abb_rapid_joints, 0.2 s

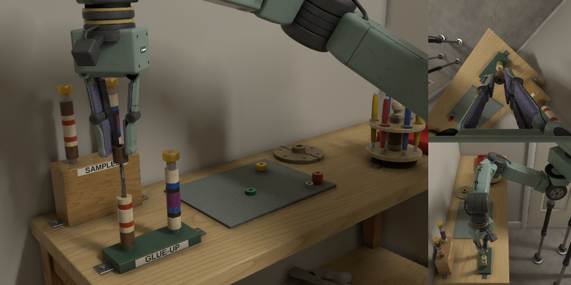R joints 23 117 -80 81 116 -103 139, 714 207 182, 0 0 -100, 97 26 0, 18. Torso joints 602. Camera 314 702 374, 44 -85 -30, -89 -45 -2
MoveAbsJ [22.6,117.1,-79.7,80.8,116.0,-103.2,138.6], vmax, fine, tool0;
g_MoveTo 18.2;
Set_torso [602.1];

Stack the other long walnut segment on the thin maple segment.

MoveAbsJ [22.8,116.8,-79.8,81.2,115.7,-102.9,138.6], vmax, fine, tool0;
g_MoveTo 0.4;
